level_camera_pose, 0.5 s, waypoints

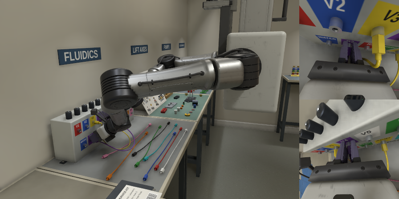R -229 345 1034, -85 52 7, 32 43 84, 13. L -263 424 953, -77 57 30, 37 0 93, 12. Base. Camera 494, -1 25 97, 100 2 0
R443586508415552507532543584013 L434606488423557530537500593012 B500500500

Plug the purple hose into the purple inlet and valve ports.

R443586508415552507533542584028 L434606488423558529535501593022 B500499500
